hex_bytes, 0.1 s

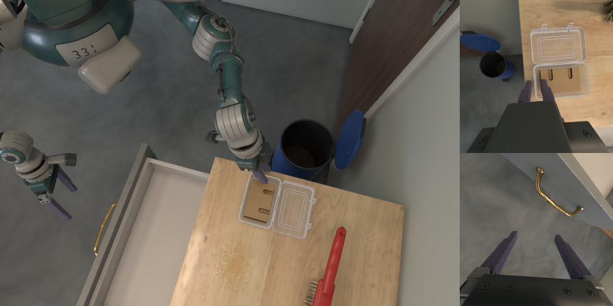R -437 837 172, 11 94 -32, 15 -34 -93, 80. L 84 731 219, 34 93 -16, -26 -7 -96, 20. Camera 1643, 0 94 35, 100 0 0

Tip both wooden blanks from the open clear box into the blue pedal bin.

8008008008008008000007F780081C800800800BFD
